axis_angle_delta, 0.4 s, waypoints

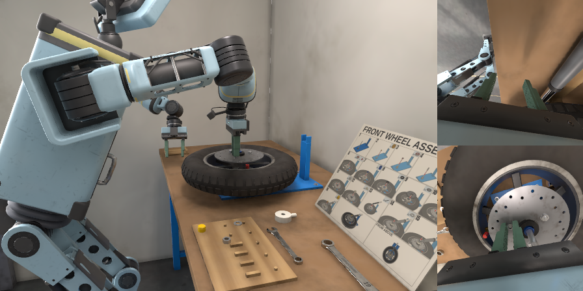R 491 25 153, -1 0 -100, 8 100 0, 12. L 317 359 70, -9 -40 -91, 98 -19 -1, 57. Base. Camera 158 -994 449, 25 94 -25, 96 -26 -2

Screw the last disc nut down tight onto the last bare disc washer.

right position: 0.1 0.0 0.0; rotation: -0.01 -0.01 -1.00 37.2; gripper: 0.0
left position: 0.1 0.0 0.0
base: 0.0 0.0 0.0
